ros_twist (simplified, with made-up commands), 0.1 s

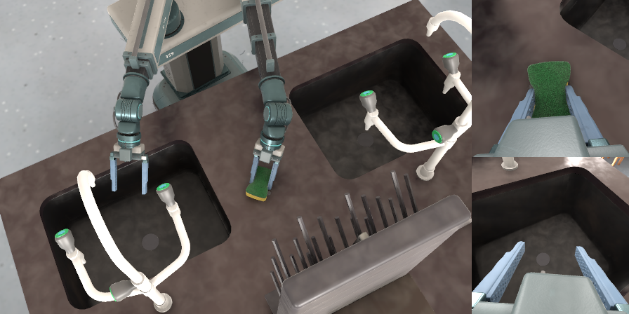R 502 -550 57, 56 -47 -68, -65 -76 0, 80. L 694 -205 21, 32 -45 -83, -81 -59 1, 45. Camera 1184 -537 1438, -38 20 -90, 54 84 -5

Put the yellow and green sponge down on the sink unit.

right_twist: {linear: {x: 0.000, y: 0.000, z: 0.000}, angular: {x: 0.00, y: 0.00, z: 0.00}}
right_gripper: {position: 0.080}
left_twist: {linear: {x: 0.090, y: 0.071, z: 0.000}, angular: {x: 0.08, y: -0.14, z: 0.01}}
left_gripper: {position: 0.044}
